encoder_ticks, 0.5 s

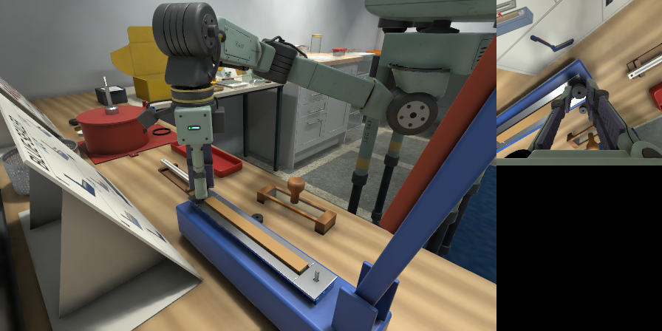R joints 54 107 -81 82 -75 101 63, 776 -108 910, 0 -1 -100, -53 -85 1, 23. Torso joints 554. Base. Camera 979 268 1161, -57 -69 -46, -77 64 0
2661,3263,1121,2978,1200,3195,2759,23,554,0,0,2048

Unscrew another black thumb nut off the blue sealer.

2657,3245,1140,2974,1182,3213,1982,19,555,0,0,2048
